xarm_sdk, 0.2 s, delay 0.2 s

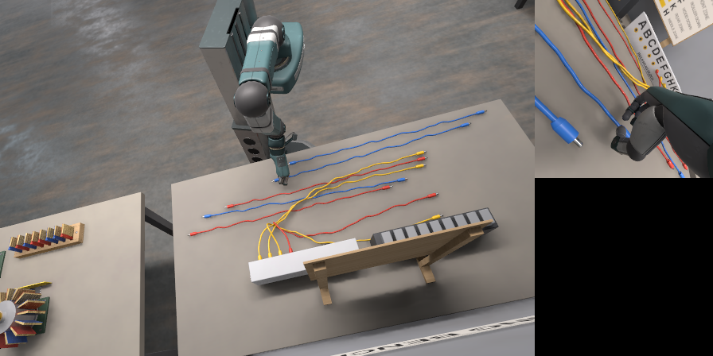R 98 -321 831, -23 -10 -97, 42 -91 0, 6, tips 17 32 106, 18 62 108, 6 43 74. Base. Camera 372 -839 2004, -25 39 -89, 96 21 -18
arm.set_servo_cartesian([98.5, -320.8, 830.9, -179.9, 14.5, 25.1])
arm.set_gripper_position(53)
arm.move_thumb(17.4, 31.7, 106.3)
arm.move_index(18.0, 62.1, 107.8)
arm.move_middle(6.2, 43.3, 73.9)
base.move(0.0, 0.0, 0.0)

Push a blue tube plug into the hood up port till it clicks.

arm.set_servo_cartesian([99.0, -320.5, 814.7, -179.9, 14.5, 25.1])
arm.set_gripper_position(51)
arm.move_thumb(17.3, 31.9, 106.3)
arm.move_index(18.0, 61.7, 107.6)
arm.move_middle(5.8, 43.7, 73.4)
